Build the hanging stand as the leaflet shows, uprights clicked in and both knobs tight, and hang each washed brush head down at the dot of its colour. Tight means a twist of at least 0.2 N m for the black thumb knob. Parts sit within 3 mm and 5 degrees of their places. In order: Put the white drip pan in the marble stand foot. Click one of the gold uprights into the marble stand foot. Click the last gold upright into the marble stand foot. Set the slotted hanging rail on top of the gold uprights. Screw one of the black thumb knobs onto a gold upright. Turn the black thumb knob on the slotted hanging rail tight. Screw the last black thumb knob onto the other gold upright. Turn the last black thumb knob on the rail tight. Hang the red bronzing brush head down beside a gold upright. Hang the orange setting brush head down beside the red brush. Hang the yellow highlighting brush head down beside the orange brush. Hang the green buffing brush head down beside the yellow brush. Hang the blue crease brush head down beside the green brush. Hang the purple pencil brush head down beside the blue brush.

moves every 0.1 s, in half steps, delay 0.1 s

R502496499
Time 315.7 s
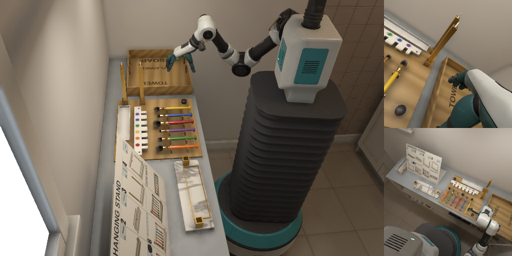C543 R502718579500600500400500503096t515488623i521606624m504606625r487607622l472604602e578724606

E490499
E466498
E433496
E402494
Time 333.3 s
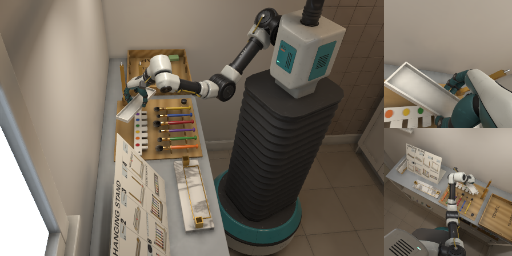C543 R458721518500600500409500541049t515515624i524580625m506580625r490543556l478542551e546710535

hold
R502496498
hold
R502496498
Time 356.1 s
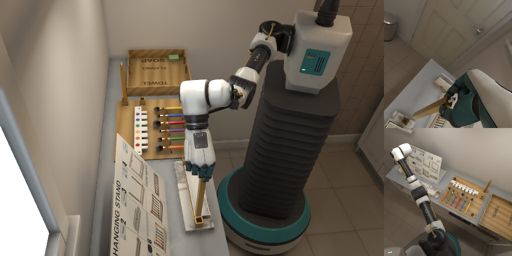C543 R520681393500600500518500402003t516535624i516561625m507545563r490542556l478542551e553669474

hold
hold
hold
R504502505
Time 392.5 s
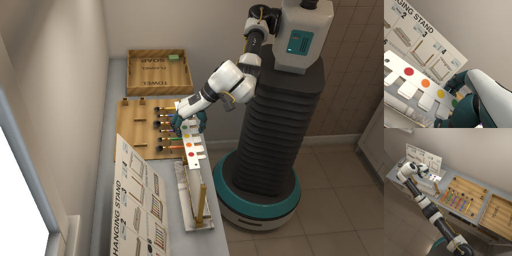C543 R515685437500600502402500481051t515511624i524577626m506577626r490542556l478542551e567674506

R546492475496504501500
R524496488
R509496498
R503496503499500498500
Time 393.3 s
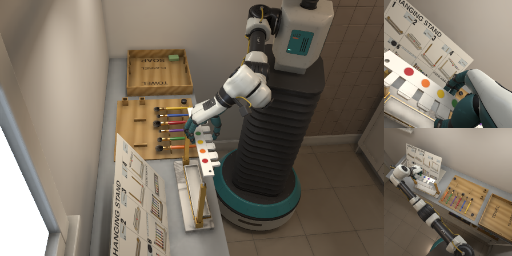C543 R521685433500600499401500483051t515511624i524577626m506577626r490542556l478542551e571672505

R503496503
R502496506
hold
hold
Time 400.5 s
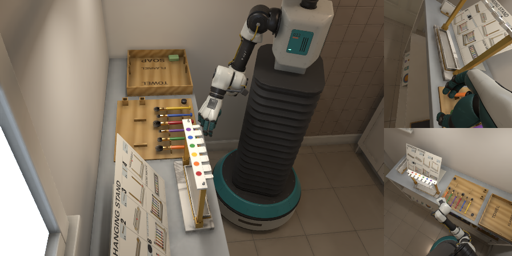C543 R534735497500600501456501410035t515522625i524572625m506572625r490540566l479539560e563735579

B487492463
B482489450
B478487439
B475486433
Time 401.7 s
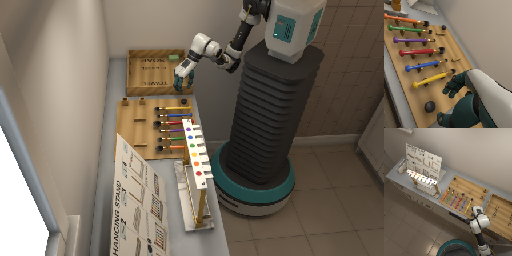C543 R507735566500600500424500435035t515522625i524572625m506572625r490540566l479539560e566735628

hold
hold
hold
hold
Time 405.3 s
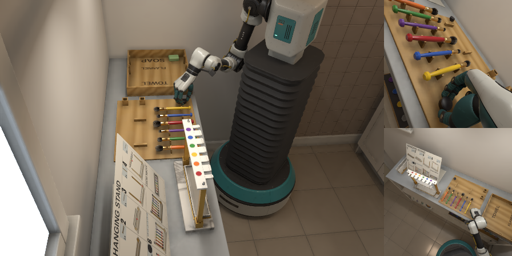C543 R507752564500600499425500434022t515528624i524564625m507566625r490540565l479539558e574737635

R503496499i499495499m500496499r500500497l501501497
R503488499r500500497l501501497
R500478500r500500497
R500458500i500494498m499495498r500500497l500500498
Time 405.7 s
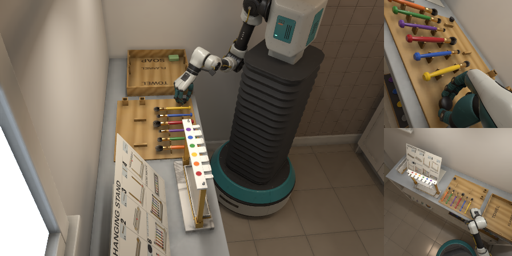C543 R507751565500600499425500434021t515529624i523564626m507566625r490540561l479540555e573737634

R500440496500498500500t501509497r500501497l500500498
R497426483502492501500t501510497l500500498
R492422467503486499500m500496499r500501498l500501498
R487424446501478498500r500501498
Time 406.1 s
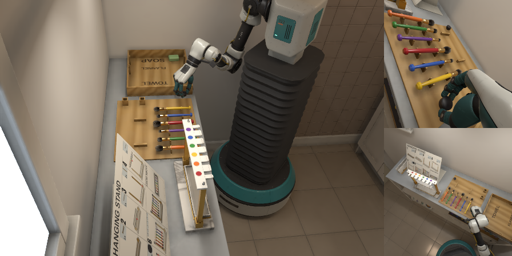C543 R506736561500600500429500430021t515529624i524564625m506565625r490541558l479540552e565735626

R481430432500472500500
R478434424500468500500t501511497r499501499l500501499
R478432419500466500500m500495498r499501499
R478434419500466500500
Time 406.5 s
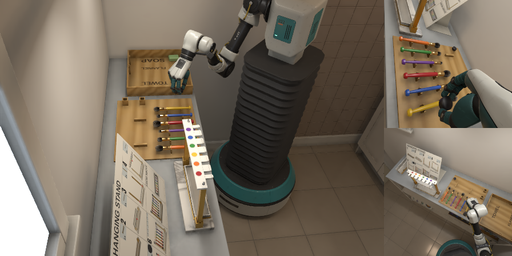C543 R501722545501600500447501415021t515529624i524564625m506565625r490542556l478542551e553728606

R478434419497466501500i498494498r500501499
R480434420497466501500t501512497i498493498
R479432422497466501500
R479434422499466502500
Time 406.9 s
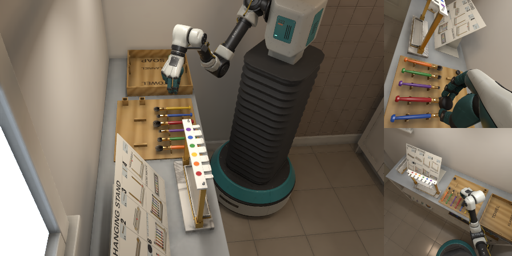C543 R495708528501600500471500404020t514529624i524564625m506565625r490543556l478542551e543714588

R479434422499466502500
R480434420498466499500
R479434422498468499500
R480436425499468502500
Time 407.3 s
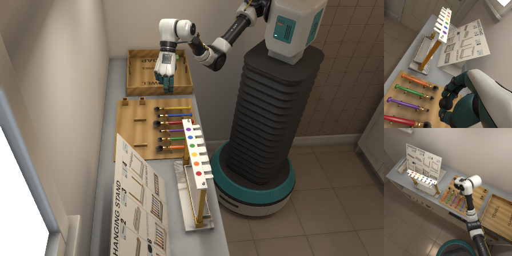C543 R490695510502600500496501400020t514529624i524564625m506565625r490543556l478542551e536694574

R483440431498470504500
R488454449497478501500
R491470469497486501500
R498486486
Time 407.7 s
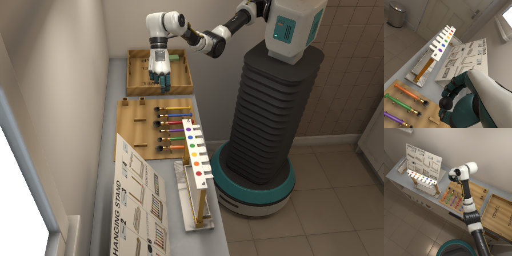C543 R487685499501600500514500401020t514529624i524564625m506565625r490543556l478542551e533674567

R502494496
hold
hold
hold
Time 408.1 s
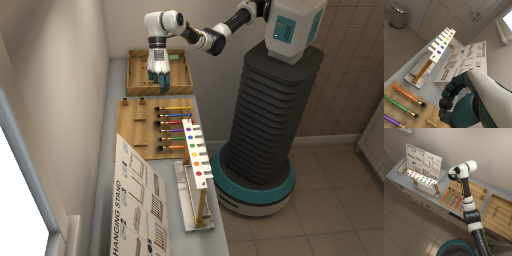C543 R486685498501600500515499401020t514529624i524564625m506565625r490543556l478542551e533674566

B504500504
B510501510
B517502517
B523503523
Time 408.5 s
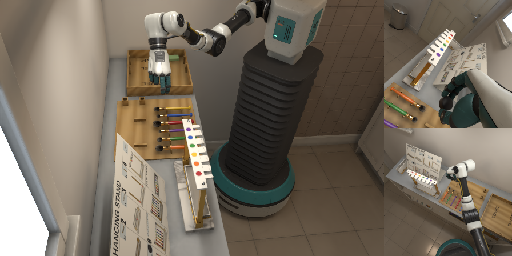C543 R488685492501600499517499402020t514529624i524564625m506565625r490543556l478542551e532674560

B529504529
B533505534
B537506538
B540506540
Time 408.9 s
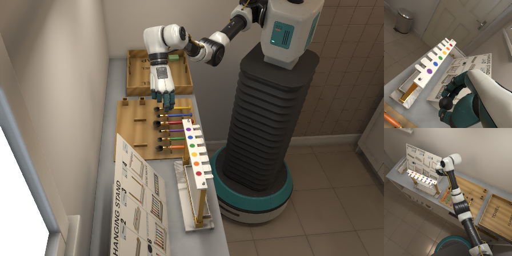C543 R493685465501600500527500404020t514529624i524564625m506565625r490543556l478542551e531674538

B543506543
B542506543
B542506543
B540506541
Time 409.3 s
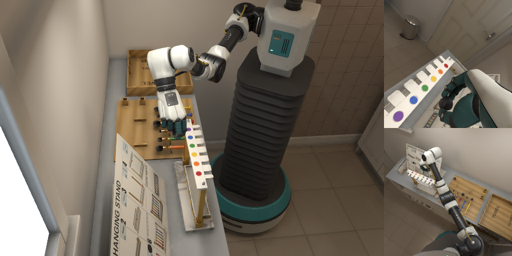C543 R503685431501600500540500408020t514529624i524564625m506565625r490543556l478542551e531674510

B537505538
B533505533
B529504528
B522503523
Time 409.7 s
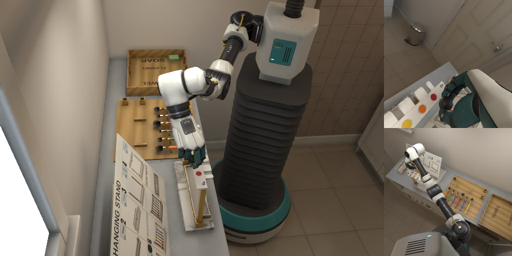C543 R515685406501600500549500413020t514529624i524564625m506565625r490543556l478542551e534674487

B516502517
B509501509
hold
hold
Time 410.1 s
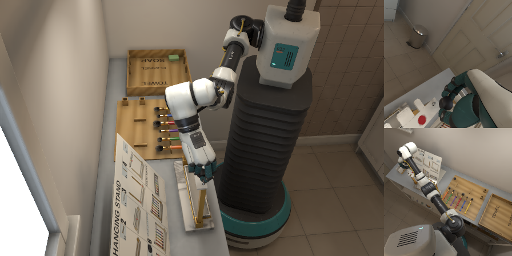C543 R519685399501600500552500415020t514529624i524564625m506565625r490543556l478542551e536674480

hold
hold
hold
R507506496t503512497
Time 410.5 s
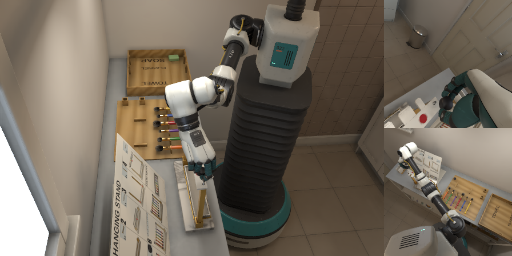C543 R519685399501600500552499414020t514529624i524564625m506565625r490543556l478542551e536674480

R512514498
R516522500502500499500
R516524500
R512520498
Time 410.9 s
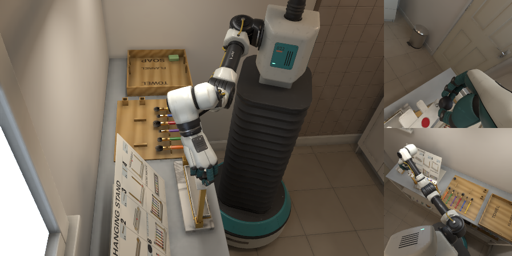C543 R522690398501600501552500414021t516529624i524564625m506565625r490543556l478542551e537677481

R506512500
R501504502
hold
R503496503
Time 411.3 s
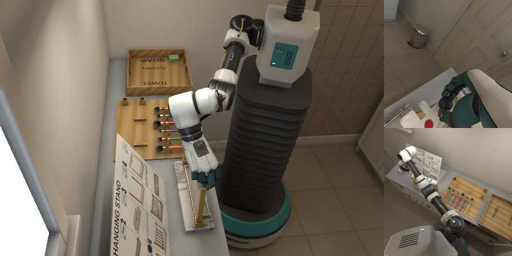C543 R522692398501600501552500414021t516529624i524564625m506565625r490543556l478542551e538678481

Rt500512497
hold
R503496503500500497500
hold
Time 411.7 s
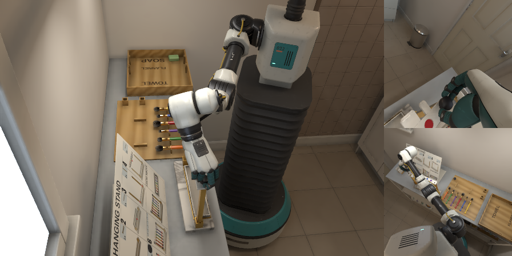C543 R522692398502600501552499414021t514529624i524564625m506565625r490543556l478542551e537678481

R504498505
R504502505
R503504503
R503504503
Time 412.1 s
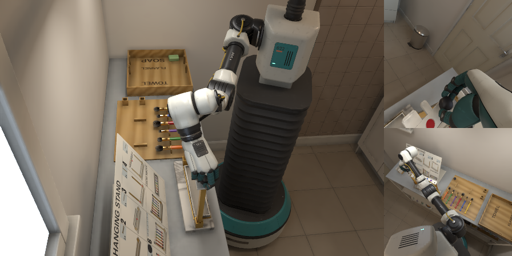C543 R522693399503600501552499414021t514529624i524564625m506565625r490543556l478542551e537679481

R503504503
R504502502
hold
hold
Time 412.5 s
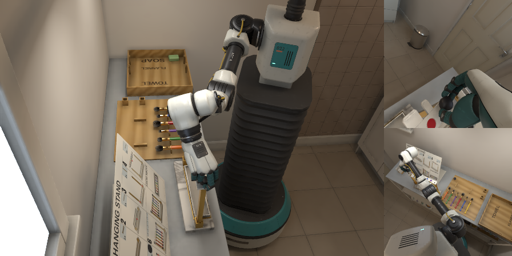C543 R522694399503600501552499414020t514529624i524564625m506565625r490543556l478542551e537680481

R503500500503548500500t503513496
R503500500503596500500
R505500503500614500500
R504500502498618501500
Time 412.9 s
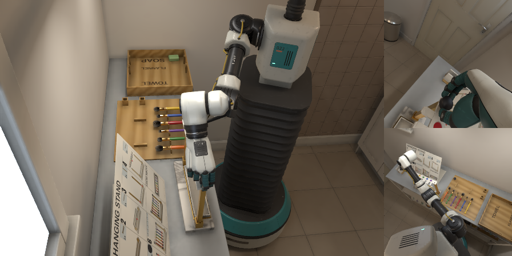C543 R522694399504600500498500400020t514529624i524564625m506565625r490543556l478542551e547689483

R504500502500618503500
R504500502503616503500
R503500500501614502500
R503500500501608502500
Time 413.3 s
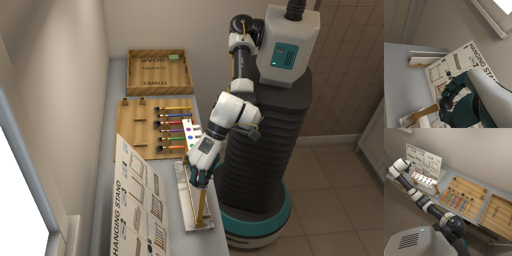C543 R522694398502600498423500436020t514529623i524564625m506566625r490543556l478542551e560687480

R504498502503588503500
R503498503503566503500
R504498502501554502500
R504498502500550500500
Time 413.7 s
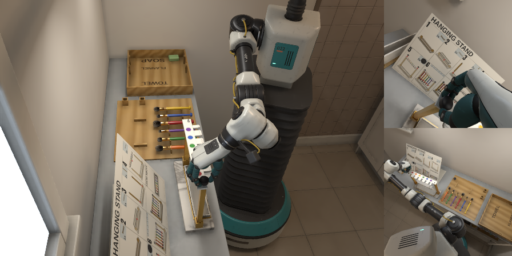C543 R522694398500600498401500486020t515529624i524564625m506565625r490543556l478542551e562674476

R503498503500536500500t501508498i499495499m500496499
R503498503503498500500t500502500i500499500m500499500
R503496503503462500500t500498500i500502500m500502500
R503496503502446499500t500499500
